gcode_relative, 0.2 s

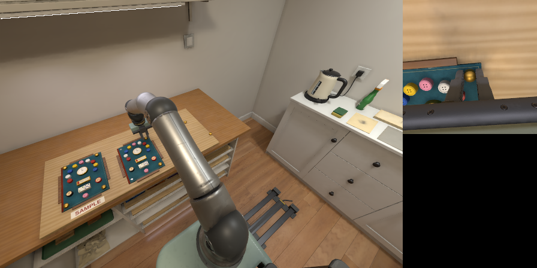R 705 46 34, 0 0 -100, 0 -100 0, 19. Base. Camera -1 105 700, 58 -39 -72, -56 -83 0

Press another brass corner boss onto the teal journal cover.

G91 G1 X-0.5 Y-0.8 Z6.9 A0.0 B0.0 C0.0 S0.0
